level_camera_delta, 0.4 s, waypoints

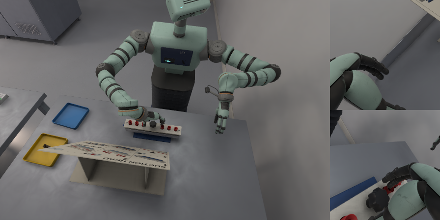R -22 653 383, 0 100 0, 98 0 22, 71, tips 12 -2 105, 20 81 106, 5 81 105. L 265 582 338, -6 93 -37, 12 38 92, 60, tips 12 -3 105, 20 -76 105, 5 -76 106. Base. Camera 1611, 5 81 58, 100 -6 0

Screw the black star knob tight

R501500500500483500473t501514500i500486500m500484500 L500500500500500500499t500500500i500500500m500500500 B500500500
